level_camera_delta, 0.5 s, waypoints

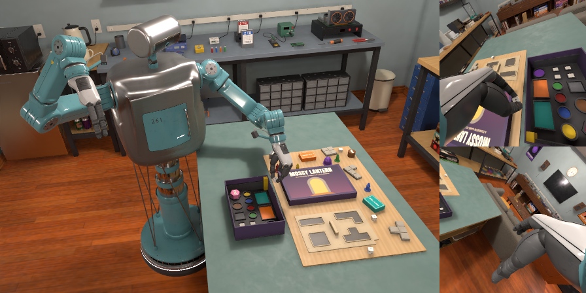R -376 483 871, 0 100 0, 44 0 -90, 96, tips 15 -12 123, 21 106 124, 4 106 125. L 163 852 1040, -28 96 -9, -62 -11 77, 3, tips 15 -33 124, 16 -59 125, 7 -44 63. Base. Camera 958, -3 56 83, 100 6 0

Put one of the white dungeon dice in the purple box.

R500500500500500500500 L362505360511563494497t501487496i502512495m500500500 B500500500
